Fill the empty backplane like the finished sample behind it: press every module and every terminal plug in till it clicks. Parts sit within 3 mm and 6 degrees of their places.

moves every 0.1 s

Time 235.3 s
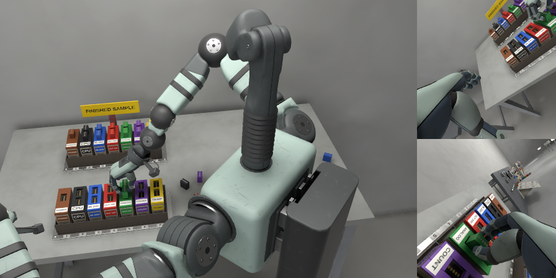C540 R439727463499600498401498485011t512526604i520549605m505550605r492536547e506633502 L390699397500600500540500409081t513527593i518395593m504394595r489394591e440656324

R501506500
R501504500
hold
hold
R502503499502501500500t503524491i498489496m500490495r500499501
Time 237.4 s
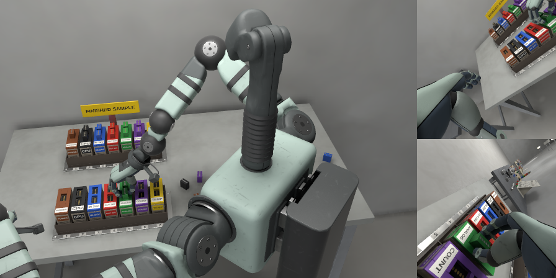C540 R439729463498600501401498487018t510522604i519552605m506553604r492537548e504634500 L390699397500600500540500409081t513527593i518395593m504394595r489394591e440656324

R503487501t502493500r500498505e506495504
R507478504500497500500t502497501i501506501m500505501r500498506
R521482514500490500500m500501501
R535493524500483500500t501501500r500499503
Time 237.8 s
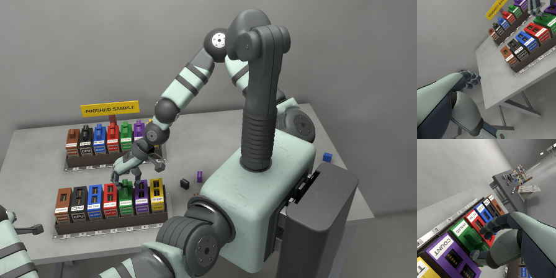C540 R444723467498600501403498477030t512518605i520560606m506560605r492534554e510631505 L390699397500600500540500409081t513527593i518395593m504394595r489394591e440656323

R547502532500478499500
R552507536500476499500r500500501
R553512536500474499500e554517536
R553516534500474499500e550519529
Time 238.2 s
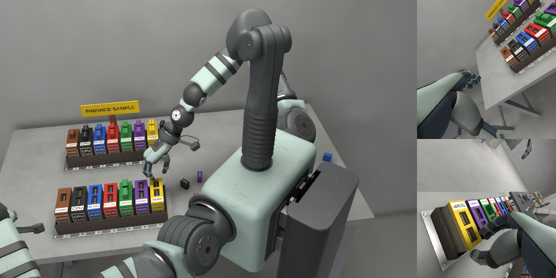C540 R465726481499600500416499445029t513518604i520560606m506560605r492534555e532634521 L390699397500600500540500409081t513527593i518395593m504394595r489394591e440656324

R550523532500475499500e540519521
R544530529500478499500e528520516
R530535520501485499500e510521511
R516532511501492499500
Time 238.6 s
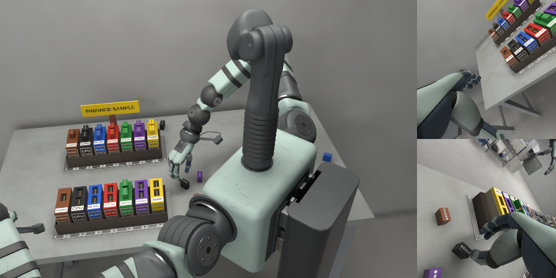C540 R480739491500600500434500425029t513518604i520560606m506560605r492534555e544643528 L390699397500600500540500409081t513527593i518395593m504394595r489394591e440656324

R506519504
R502506501
R501500500
hold
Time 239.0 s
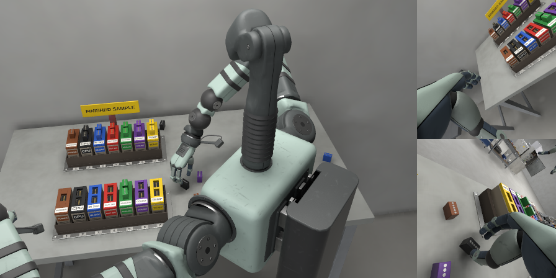C540 R481742492500600500435500424029t513518604i520560606m506560605r492534555e543645529 L390699397500600500540500409081t513527593i518395593m504394595r489394591e440656324

R501501500t500501501i500496500m500498500
R500508501t500504501i500493500m500495500
R500514501t500505500i500493500m500495500
R500516501t500506500i500493500m500495500
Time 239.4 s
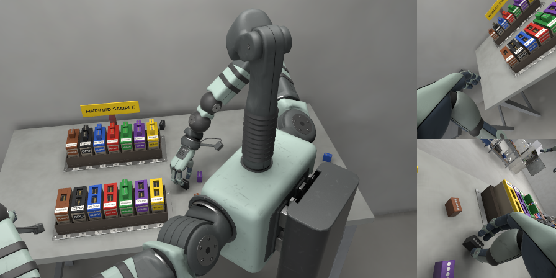C540 R481746492500600500435500424020t513522605i520554606m506556605r492534555e541647529 L390699397500600500540500409081t513527593i518395593m504394595r489394591e440656324

R501513500t500506500i500493500m500495500
Rt500505500i500493500m500495500
Rt500501500i500497500m500494500
R501500500i499498499m500494500
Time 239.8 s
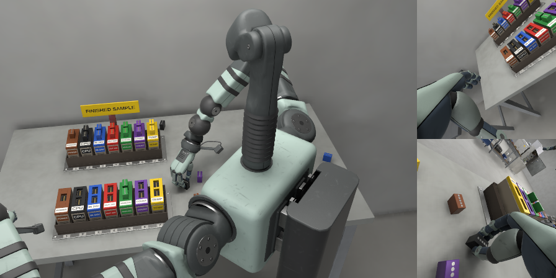C540 R481748492500600500435500424013t512524605i521549607m506550606r492534555e540649530 L390699397500600500540500409081t513527593i518395593m504394595r489394591e440656324

R501501500t501507498i499495498m500498499
Rt501513497i499493498m499498498r500500498
Rt501517495i499492497m499497497
R501498500r500500497
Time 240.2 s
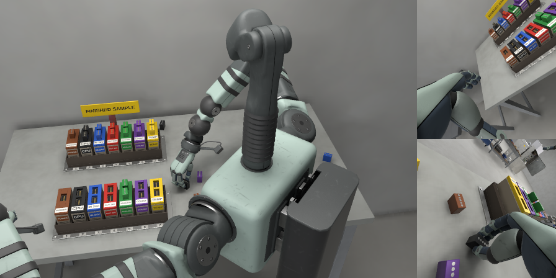C540 R481749492500600500435500424011t512525605i521548606m505551605r492534554e540649530 L390699397500600500540500409081t513527593i518395593m504394595r489394591e440656324

R500487499t502514496m500495498
R497474498r500500498
R488460496500503501500
R478453492500506500500t503514496r500500498
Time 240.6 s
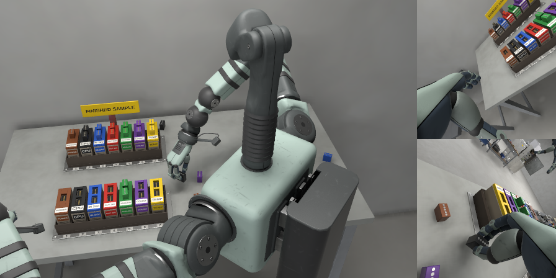C540 R477736491499600500432500426011t512526605i521548606m506551605r492534551e542643528 L390699397500600500540500409081t513527593i518395593m504394595r489394591e440656324

R466454488500509500500
R457461485500512500500e477483486
R450470484500513500500r500500498
R447477482499514500500
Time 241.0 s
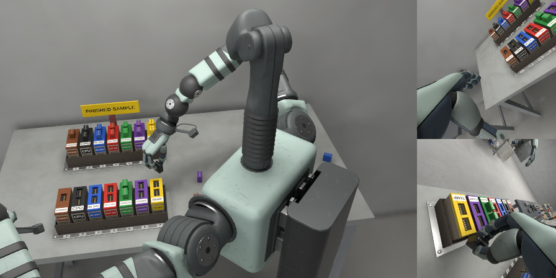C540 R458722485501600500421501438011t512525605i521548606m506551605r492534549e534635522 L390699397500600500540500409081t513527593i518395593m504394595r489394591e440656324

R446483481500515501500
R446487481500515501500r500501499
R446489481500515501500
R445490481500515501500
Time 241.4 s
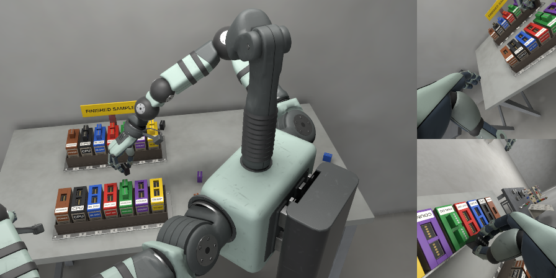C540 R435717477501600500410501457011t512526605i521548606m506551605r492535548e516633511 L390699397500600500540500409081t513527593i518395593m504394595r489394591e440656323

R444493482500515501500
R445496482500515501500t503514496r500501499
R447503482500515501500
R451510483500514501500
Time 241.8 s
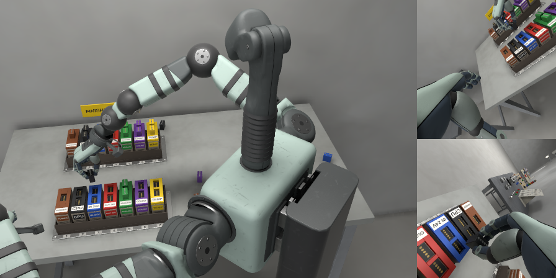C540 R411717469501600500403501478011t512525605i521548606m506551605r492536547e499637496 L390699397500600500540500409081t513527593i518395593m504394595r489394591e440656324

R466517488500510501500
R483520495500505501500
R495514500500502501500
hold
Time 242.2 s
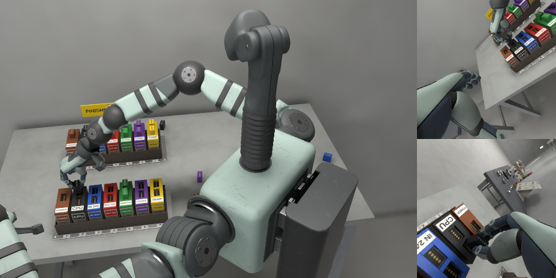C540 R404723467500600500401500485011t512525605i521548606m506551605r492536547e491645488 L390699397500600500540500409081t513527593i518395593m504394595r489394591e440656323

hold
hold
R501502501501506500500
R500505502501511501500
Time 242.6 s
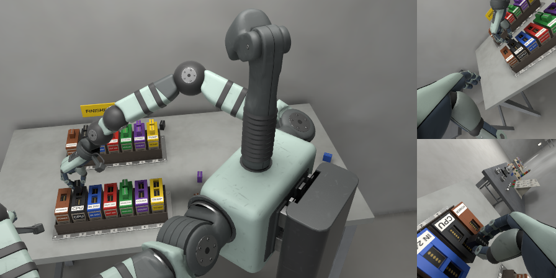C540 R404724467500600501400500490011t512525605i521548606m506551605r492536547e490645487 L390699397500600500540500409081t513527593i518395593m504394595r489394591e440656323

R501508501500509501500
R502508501500504500500
R502508501
R502505501
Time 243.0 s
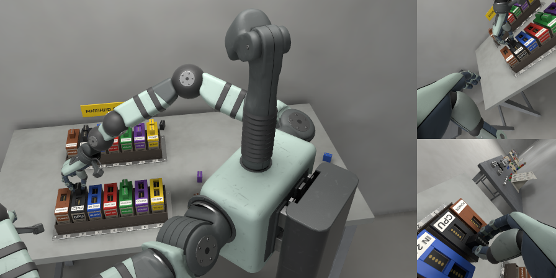C540 R403727467500600501400500496011t512525605i521548606m506550605r492536547e489647486 L390699397500600500540500409081t513527593i518395593m504394595r489394591e440656323

R502503500
hold
hold
R502503500t505526489i496486495m499489494r500500501e498506501
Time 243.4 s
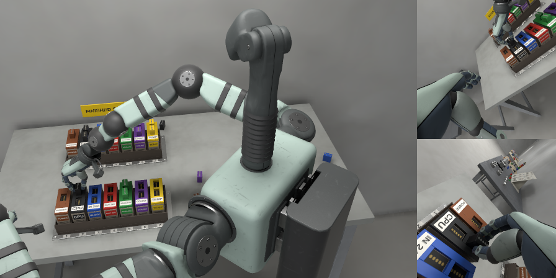C540 R403727467499600501400500496011t512525605i521548606m506550605r492536547e489647486 L390699397500600500540500409081t513527593i518395593m504394595r489394591e440656324

R502505500501500500500t507540477i495479490m498482489e498507500
R502507500t509547467i494473486m498477486
R501510500i495473485
R501514500r500500499
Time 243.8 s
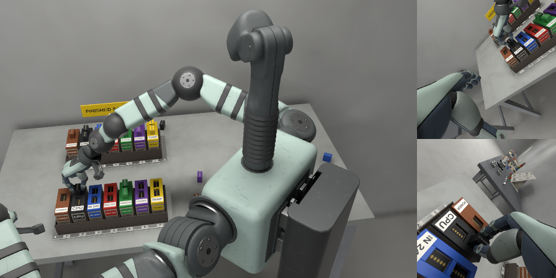C540 R403728467499600502400499497009t512527604i520548606m506550605r492536548e489649486 L390699397500600500540500409081t513527593i518395593m504394595r489394591e440656324

R501517500
R501515500t509545468
R502514500500500499500
hold
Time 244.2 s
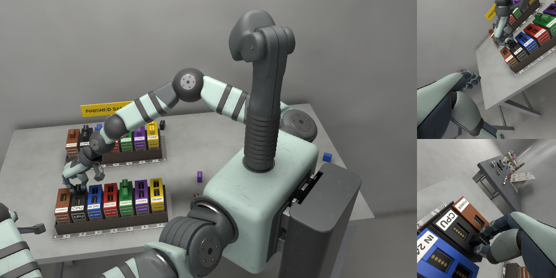C540 R403729467498600502400498497009t511527604i520548606m505549605r492536547e488650486 L391699397500600500540500409081t513527593i518395593m504394595r489394591e440656324

hold
R502507501t506538479i496479490m499483491
R502501501t502515495i499493497m499494497
R501501501t500499500i500501500m501500500
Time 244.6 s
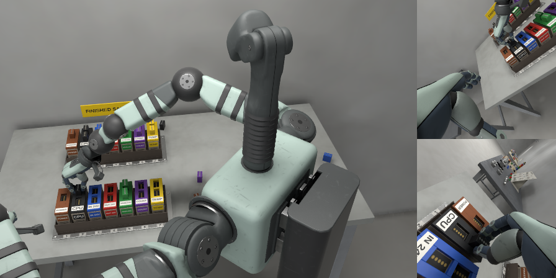C540 R403729467499600502400499497011t511525604i520548606m504550605r492536547e489649486 L390700397500600500541500409081t513527593i518395593m504394595r489394591e440656324

R502500501m502501500
Ri500502500
Rt500501499m500501500
R502499500t500499500i500503500m500503500
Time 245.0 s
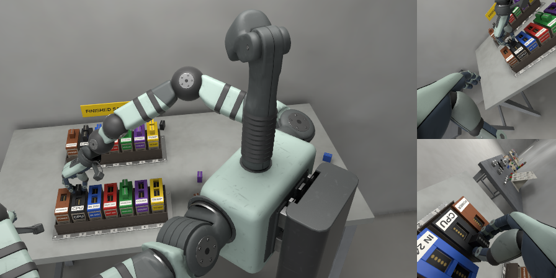C540 R403729467500600502400500497014t511524604i520550606m506551605r492536547e489649486 L390699397500600500540500409081t513527593i518395593m504394595r489394591e440656324

R502496500t501496500i500508500m500507500r500499502
R504486502t501493500i500511499m500511500r500499504
R508475507t501495500m500508500r500499504
R521471520500501500500i500504500m500503500r500499505
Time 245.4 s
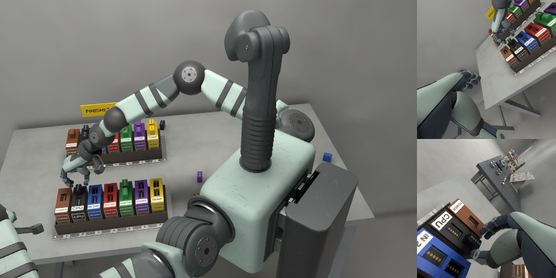C540 R405722469499600502400499497030t512518604i520560605m506561605r492535551e491645487 L390699397500600500540500409081t513527593i518395593m504394595r489394591e440656324

R535473534500502500500t501500500r500499505
R547484547500502500500e538479543
R553495554499502499500e543487547
R554502556499503499500e546493544
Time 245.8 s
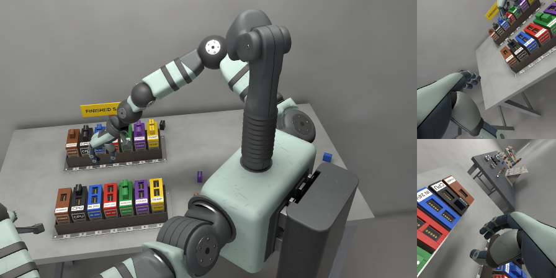C540 R424717489500600501400500500030t513518604i520560606m506561605r492534555e506635504 L390699397500600500540500409081t513527593i518395593m504394595r489394591e440656324

R551502555500503500500e547496538
R547503554500502500500e546500533
R543502554500502499500e544503528
R539502554500502499500
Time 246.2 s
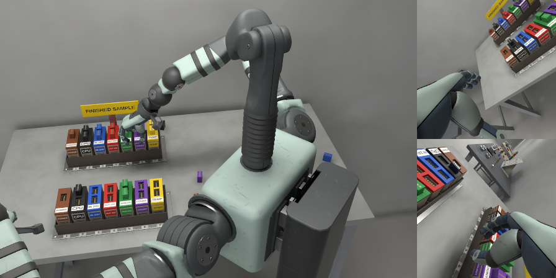C540 R443718512500600501400500503030t513518604i520560606m506561605r492534555e526635519 L390699397500600500540500409081t513527593i518395593m504394595r489394591e440656323

R535502553500503500500
R529502552500503500500
R524503552500503500500
R518503551
